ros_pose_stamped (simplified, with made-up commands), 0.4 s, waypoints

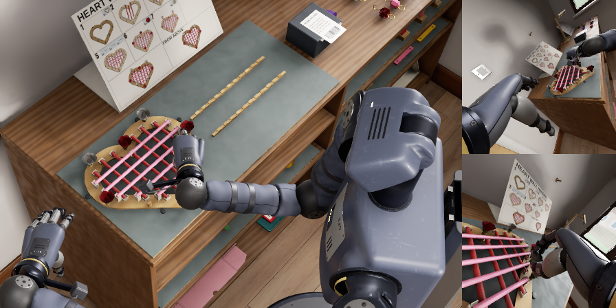R 484 -305 88, 12 -51 -85, 18 -83 52, 23, tips 15 27 124, 23 64 125, 7 66 124, -10 40 60, -21 40 54. L 660 71 247, -3 -40 -91, -5 91 -40, 96, tips 15 12 123, 21 -106 124, 4 -106 125, -13 -107 122, -28 -104 102. Camera 296 711 1621, 3 -56 -83, -99 -14 5
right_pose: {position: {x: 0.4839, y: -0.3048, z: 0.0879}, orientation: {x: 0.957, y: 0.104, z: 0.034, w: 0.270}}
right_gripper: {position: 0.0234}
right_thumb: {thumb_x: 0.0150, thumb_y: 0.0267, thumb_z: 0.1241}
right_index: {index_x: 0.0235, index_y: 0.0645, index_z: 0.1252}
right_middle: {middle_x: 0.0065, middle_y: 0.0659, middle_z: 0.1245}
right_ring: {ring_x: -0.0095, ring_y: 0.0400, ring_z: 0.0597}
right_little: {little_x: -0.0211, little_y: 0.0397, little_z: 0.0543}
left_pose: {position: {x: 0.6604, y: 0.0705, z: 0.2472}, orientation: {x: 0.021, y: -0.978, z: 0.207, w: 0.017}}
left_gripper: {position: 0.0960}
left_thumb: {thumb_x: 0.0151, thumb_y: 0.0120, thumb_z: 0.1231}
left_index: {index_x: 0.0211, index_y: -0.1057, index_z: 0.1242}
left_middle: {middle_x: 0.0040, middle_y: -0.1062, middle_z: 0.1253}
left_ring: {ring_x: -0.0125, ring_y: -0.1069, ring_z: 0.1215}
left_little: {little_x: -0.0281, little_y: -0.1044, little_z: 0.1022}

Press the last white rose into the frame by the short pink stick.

right_pose: {position: {x: 0.5127, y: -0.2375, z: 0.0868}, orientation: {x: 0.927, y: 0.245, z: 0.074, w: 0.274}}
right_gripper: {position: 0.0083}
right_thumb: {thumb_x: 0.0160, thumb_y: 0.0353, thumb_z: 0.1226}
right_index: {index_x: 0.0235, index_y: 0.0585, index_z: 0.1242}
right_middle: {middle_x: 0.0065, middle_y: 0.0632, middle_z: 0.1236}
right_ring: {ring_x: -0.0100, ring_y: 0.0404, ring_z: 0.0572}
right_little: {little_x: -0.0211, little_y: 0.0408, little_z: 0.0519}
left_pose: {position: {x: 0.6604, y: 0.0698, z: 0.2472}, orientation: {x: 0.020, y: -0.978, z: 0.207, w: 0.017}}
